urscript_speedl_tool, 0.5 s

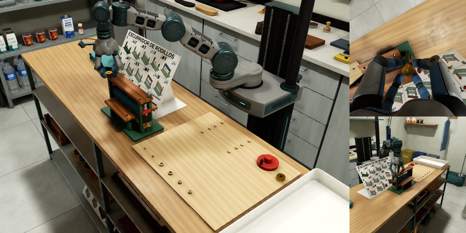R -289 678 1340, 0 100 0, 55 0 83, 39, tips 0 -30 157, 29 0 157, 0 28 157, -29 0 157. Base. Camera 875, 0 56 83, 100 0 0

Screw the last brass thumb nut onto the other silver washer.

speedl(in_tool([-0.045, -0.004, -0.054, 0.10, 0.08, -0.07]), a=5)
rq_move(182)
set_thumb([0.000, -0.006, 0.000])
set_index([0.006, 0.000, 0.000])
set_middle([0.000, 0.007, 0.003])
set_ring([-0.005, 0.000, 0.001])
set_base([0.000, 0.000, 0.000])
